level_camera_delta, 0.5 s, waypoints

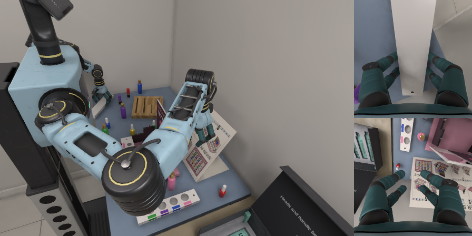R 105 454 487, 12 99 8, -56 0 83, 29, tips 19 -23 131, 19 23 131, -19 23 131, -19 -23 131. L -446 745 1095, 0 100 0, -98 0 19, 50, tips 19 33 131, 19 -33 131, -19 -33 131, -19 33 131. Base. Camera 767, 4 61 79, 100 -7 0

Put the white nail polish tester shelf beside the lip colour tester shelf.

R500500499500500500499t500500500i500500500m500500500r500500500 L523413489500500500485t500483497i500526493m500525493r500474493 B500500500
